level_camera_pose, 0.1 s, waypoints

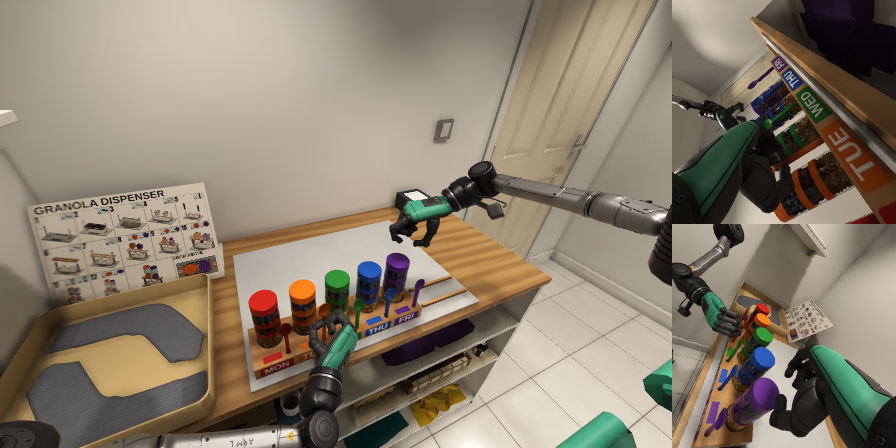R 172 382 509, -26 97 -1, -97 -26 -2, 15, tips 17 26 106, 17 68 108, 7 44 75, -10 41 66, -21 39 60. L -24 482 378, -46 1 89, -89 1 -46, 0, tips 17 -35 106, 19 -55 108, 6 -44 71, -10 -41 63, -21 -40 57. Base. Head -23 31. Camera 595, 0 54 84, 100 -1 0
R543596377474597499403474498015t500500500i500500500m500500500r500500500l500500500 L494620345454501589411501454000t500500500i500500500m500500500r500500500l500500500 B500500500 E500500

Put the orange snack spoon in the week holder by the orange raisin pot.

R543596377474597499403474498016i500500499m500500499r500500499l500500499 L494626344452500587413502452000t500498499i500502499l500500501 B500501500 E501500
